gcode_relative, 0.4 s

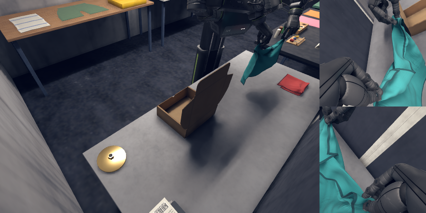R 403 -49 350, 0 0 -100, 79 62 0, 0, tips 12 30 105, 21 41 105, 6 43 106, -8 36 47, -18 35 43. L 371 138 350, -1 0 -100, -81 58 0, 0, tips 12 -36 105, 19 -39 104, 3 -40 105, -9 -36 47, -18 -35 43. Base. Camera 1104 -864 796, -66 22 -71, 31 95 1

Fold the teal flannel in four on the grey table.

T1 G91 G1 X9.4 Y1.8 Z-33.9 A0.0 B0.0 C-11.2 S0.0
T2 G91 G1 X10.4 Y1.6 Z-33.5
